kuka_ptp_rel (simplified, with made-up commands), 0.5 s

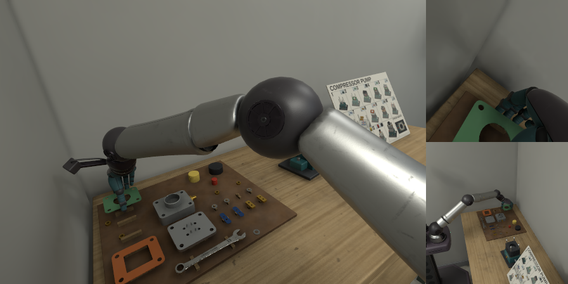R joints -17 62 18 44 -34 41 38, 761 307 45, 0 9 -100, 100 7 0, 81, tips 16 -1 124, 21 95 125, 4 95 125, -13 95 121, -28 93 108. Torso joints 594. Base. Camera 177 278 417, 82 -41 -40, -48 -87 -9

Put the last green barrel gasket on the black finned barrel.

PTP_REL {A1 12.78, A2 -12.48, A3 3.36, A4 17.51, A5 3.71, A6 -5.67, A7 -7.59}
GRIP(65.8)
SET_thumb({thumb_x -0.8, thumb_y -1.6, thumb_z -0.3})
SET_index({index_x 0.0, index_y 0.7, index_z -0.1})
SET_middle({middle_x 0.0, middle_y -1.2, middle_z -0.7})
SET_little({little_x 0.1, little_y -0.8, little_z 1.1})
